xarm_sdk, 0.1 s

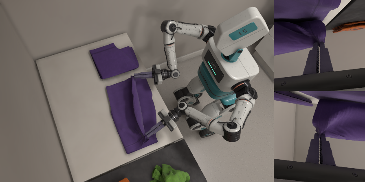R 596 -147 904, 97 -23 -2, 23 97 0, 4. L 656 246 895, 92 25 -29, -26 97 0, 4. Base. Camera 928 588 2243, -20 -42 -89, -94 33 6
right.set_servo_cartesian([595.9, -146.6, 903.6, -169.7, 89.0, 177.3])
right.set_gripper_position(24)
left.set_servo_cartesian([655.7, 245.9, 894.7, 179.6, 72.9, -165.3])
left.set_gripper_position(27)
base.move(0.0, 0.0, 0.0)

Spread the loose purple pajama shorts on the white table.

right.set_servo_cartesian([579.7, -147.6, 891.4, -7.5, 89.0, -22.0])
right.set_gripper_position(0)
left.set_servo_cartesian([645.6, 244.9, 887.5, 179.7, 74.9, -164.2])
left.set_gripper_position(42)
base.move(0.1, 0.0, 0.0)
